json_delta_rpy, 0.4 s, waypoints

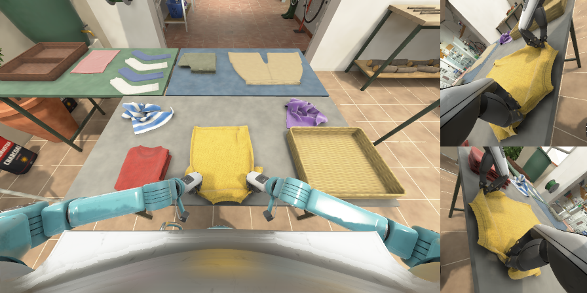R 308 -130 834, 0 0 -100, 81 59 0, 0, tips 14 41 125, 22 49 125, 5 52 126. L 304 98 834, 0 0 -100, -83 56 1, 0, tips 16 -39 125, 22 -50 126, 4 -45 124. Base. Head 0 56. Camera 114 0 1433, 56 0 -83, 0 -100 0

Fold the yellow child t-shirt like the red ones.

{"right": {"position": {"x": 0.0, "y": -2.0, "z": -8.0}, "rotation": {"roll": 0.0, "pitch": 0.0, "yaw": 0.1}, "thumb": {"thumb_x": 6.5, "thumb_y": 39.7, "thumb_z": -22.2}, "index": {"index_x": -4.1, "index_y": -26.2, "index_z": -14.8}, "middle": {"middle_x": -0.1, "middle_y": -14.8, "middle_z": -7.8}}, "left": {"position": {"x": 0.0, "y": 2.0, "z": -8.0}, "rotation": {"roll": 0.0, "pitch": 0.0, "yaw": -0.2}, "thumb": {"thumb_x": 4.5, "thumb_y": -38.9, "thumb_z": -22.2}, "index": {"index_x": -5.2, "index_y": 28.5, "index_z": -16.2}, "middle": {"middle_x": 1.2, "middle_y": 10.8, "middle_z": -6.6}}, "head": {"pan": 0.1, "tilt": -0.1}}
